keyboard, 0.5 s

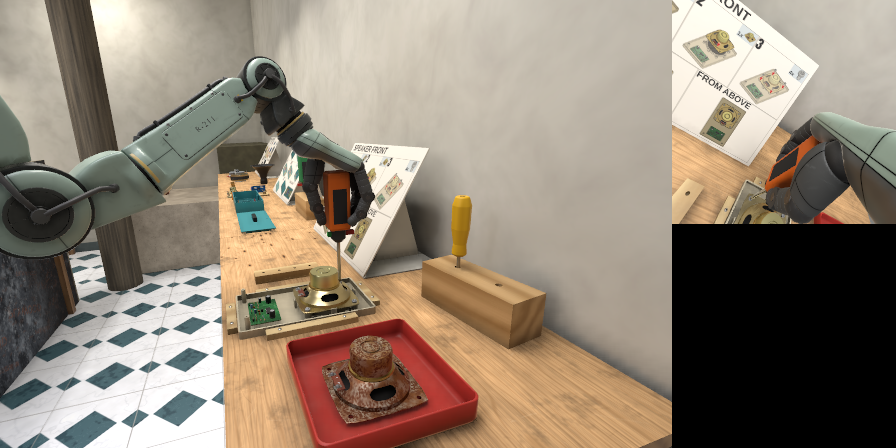R -3 158 652, 1 100 0, 98 -1 21, 36, tips 21 27 148, 28 81 150, 5 83 150, -16 76 146. Base. Camera 310, -1 26 97, 100 4 0

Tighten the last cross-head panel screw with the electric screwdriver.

> a3 r5 q18 x17 thumb -4 -2 1 index 0 -3 -1 middle -1 3 1
